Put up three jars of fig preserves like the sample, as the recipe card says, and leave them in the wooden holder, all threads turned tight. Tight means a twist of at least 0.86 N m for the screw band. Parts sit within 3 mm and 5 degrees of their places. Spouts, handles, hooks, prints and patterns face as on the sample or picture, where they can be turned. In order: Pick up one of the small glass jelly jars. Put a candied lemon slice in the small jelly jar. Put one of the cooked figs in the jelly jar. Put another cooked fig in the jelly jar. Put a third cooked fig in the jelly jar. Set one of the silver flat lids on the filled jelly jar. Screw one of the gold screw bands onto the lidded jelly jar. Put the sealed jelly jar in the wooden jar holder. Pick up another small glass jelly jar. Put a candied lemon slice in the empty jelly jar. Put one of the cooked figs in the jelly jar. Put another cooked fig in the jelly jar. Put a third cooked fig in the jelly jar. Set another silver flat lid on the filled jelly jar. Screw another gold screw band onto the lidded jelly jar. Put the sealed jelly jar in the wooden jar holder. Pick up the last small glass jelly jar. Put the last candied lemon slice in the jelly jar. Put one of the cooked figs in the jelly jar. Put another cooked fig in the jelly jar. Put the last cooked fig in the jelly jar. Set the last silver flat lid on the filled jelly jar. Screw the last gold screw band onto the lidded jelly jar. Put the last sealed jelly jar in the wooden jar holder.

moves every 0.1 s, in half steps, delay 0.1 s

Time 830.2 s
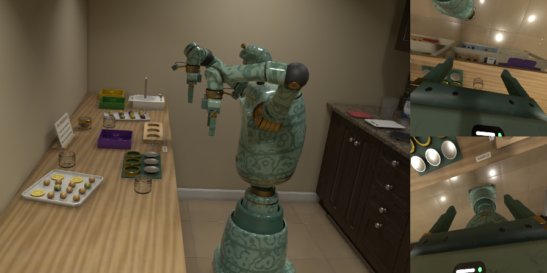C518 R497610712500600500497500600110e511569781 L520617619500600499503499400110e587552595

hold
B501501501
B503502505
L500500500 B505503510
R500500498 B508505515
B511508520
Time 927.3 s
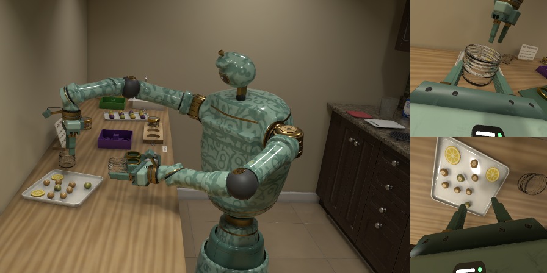C518 R386646607497600498454500589057e432592665 L436649576403512522522500597063e541623516

R441572534503490497500
R459576524503490499500
R476568513503492499500
R490540505
R497512501
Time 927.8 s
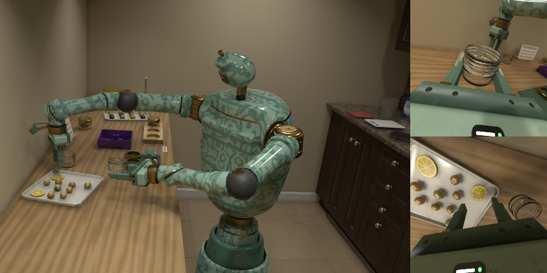C518 R373665614501600500447500585057e431605657 L436649576403512522522500597063e541623516

hold
hold
hold
hold
R500520500
R498542499
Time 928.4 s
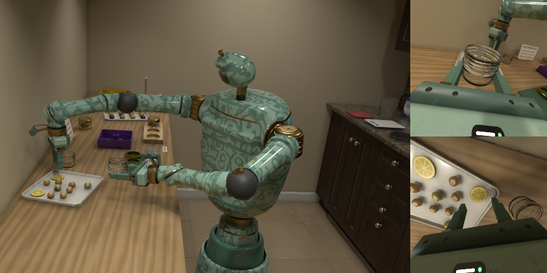C518 R373666614500600500447500585057e432606656 L436649576403512522522500597063e541623517

R499548497
R499542497
R500534500
R500526500
R500514500
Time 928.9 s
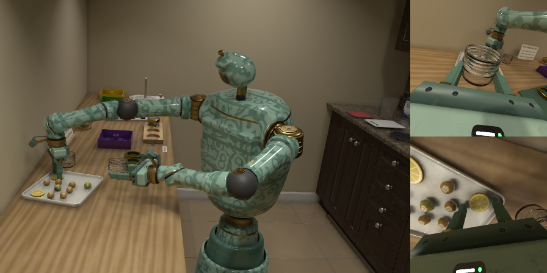C518 R372677614500600500447500585057e432612653 L436649576403512522522500597063e541623516

hold
hold
R501498503499500502497
R501498503499500502496
hold
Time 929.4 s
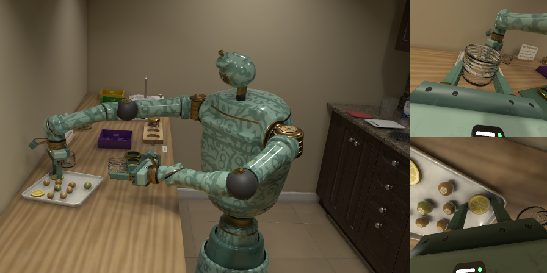C518 R372678614499600500447500585053e432613653 L436649576403512522522500597063e541623516

R503498499498500499497
hold
R500500500500500500497
hold
R502500501500500500497
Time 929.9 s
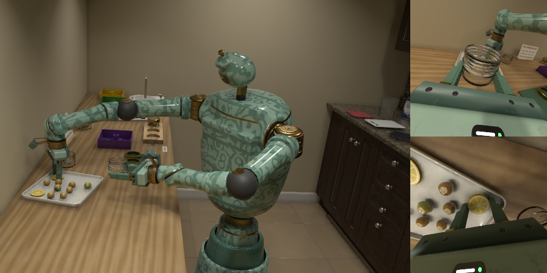C518 R372678614499600499447500585048e432613654 L436649576403512522522500597063e541623516

hold
hold
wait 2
R502472501e497478501
R505442498
R526426486
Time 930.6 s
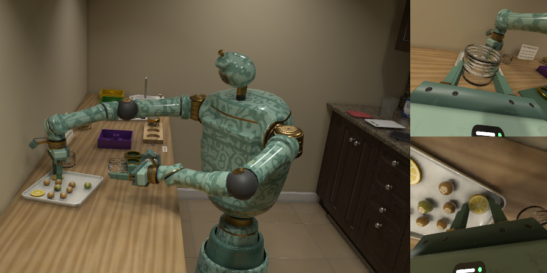C518 R372677614500600500447500585046e432612654 L436649576403512522522500597063e541623517

R550428474
R564430464
R575434457
R581436453
R580438455e507450498
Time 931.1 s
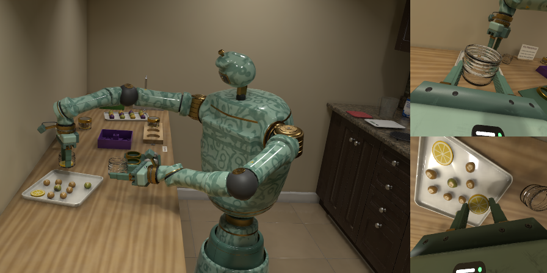C518 R386658606499600499447500585046e431599663 L436649576403512522522500597063e541623517

R578438454
R581436453
R581436453
R581438453
R583442454
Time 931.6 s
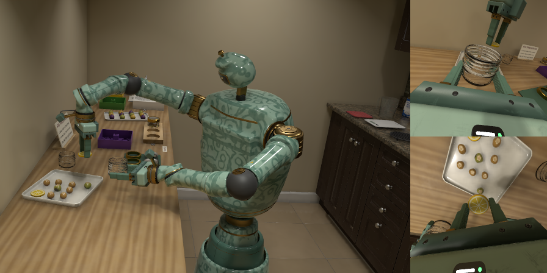C518 R407641594499600499447500585046e434586661 L436649576403512522522500597063e541623516

R584450452
R589462449
R591476448
R583488454
R567494463
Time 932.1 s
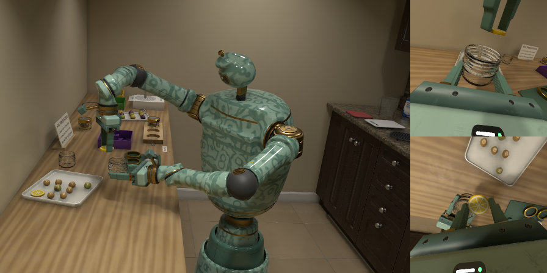C518 R430630581499600500447500585046e440576652 L436649576403512522522500597063e541623516

R537496480
R513498494
hold
hold
R501518503
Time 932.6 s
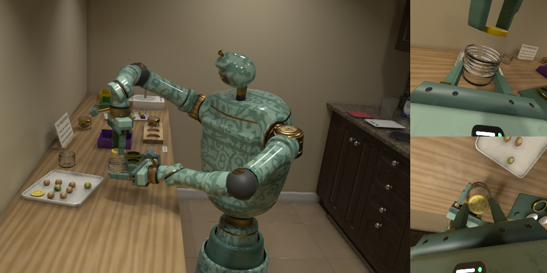C518 R439629575500600500447500585046e442574647 L436649576403512522522500597063e541623516

R501534503
R499536502
R500526500
R502514501
R501502503500500500509
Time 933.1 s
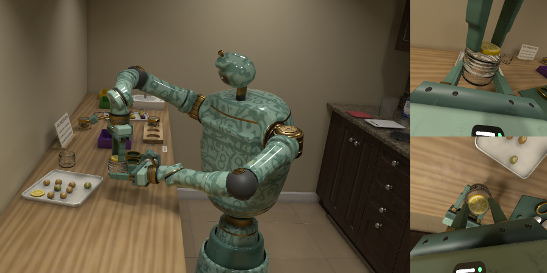C518 R439636575500600500447500585046e441577647 L436649576403512522522500597063e541623516

hold
R500498500
hold
hold
hold
R479488511500494500500
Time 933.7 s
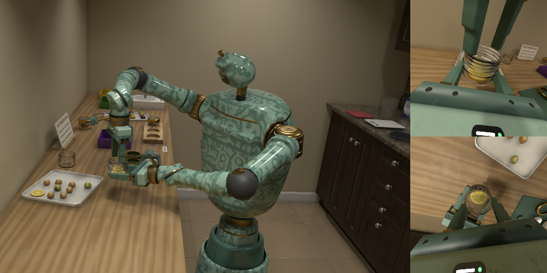C518 R439637575500600500447500585055e440578647 L436649576403512522522500597063e541623516

R453480523500488500500
R433486533500484500500
R420500537500480500478
R416514537500478500500
R418524538499478502500
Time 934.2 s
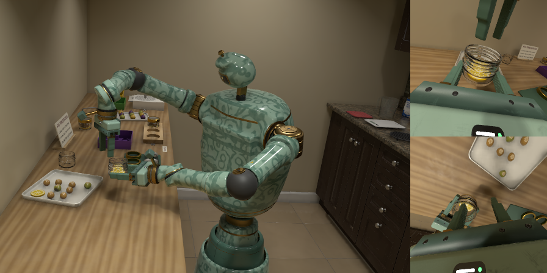C518 R425635582500600500437501578047e438581653 L436649576403512522522500597063e541623516

R420532539501480503500
R422540538502480501500
R428550533500478500500
R433558531499478502500
R444568526499478502500e492540504
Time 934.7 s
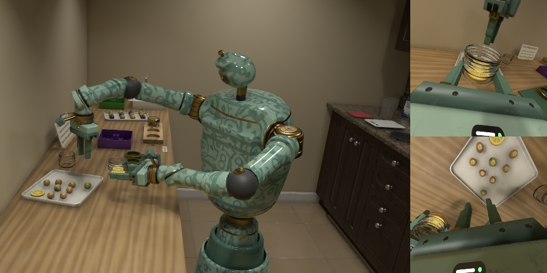C518 R404645591501600500423501564033e433592657 L436649576403512522522500597063e541623516

R456576520499478502500
R470570512499480502500
R480558508500486500500
R492532505500492500500
hold
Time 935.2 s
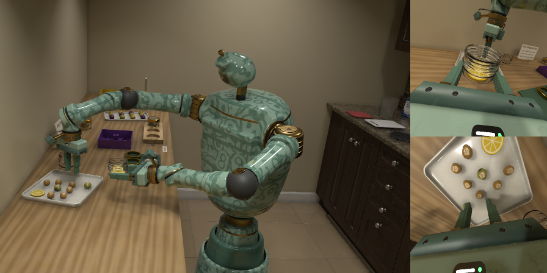C518 R392663596501600500412501548033e432603657 L436649576403512522522500597063e541623517

R502498501499500502500
hold
R500502500
R502520501
R502538501
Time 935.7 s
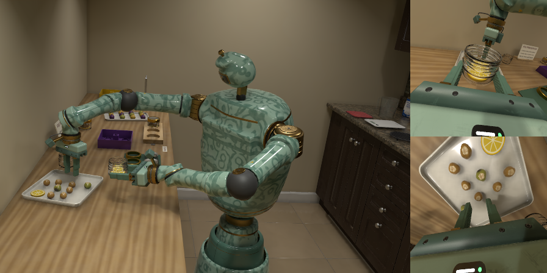C518 R392665597500600500412500547033e432604657 L436649576403512522522500597063e541623517

R502540501
R500532500
R502528501
R502524501
R502514501
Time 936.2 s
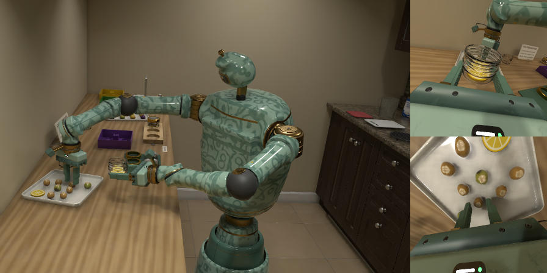C518 R392674597500600500412500547033e432609656 L436649576403512522522500597063e541623517

hold
hold
R500500500500500500497
R500500500
R502498501500500500497
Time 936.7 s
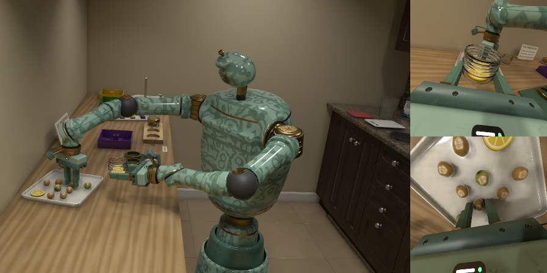C518 R392676597500600500412500547030e432610656 L436649576403512522522500597063e541623517

hold
R501498503500500500497
hold
hold
hold
R500472500
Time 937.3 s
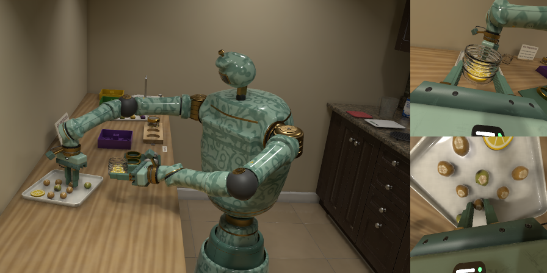C518 R392676597500600500412500547025e432610656 L436649576403512522522500597063e541623517

R505444498
R521424489
R538422482
R552418474e504446499
R558418470500500500500
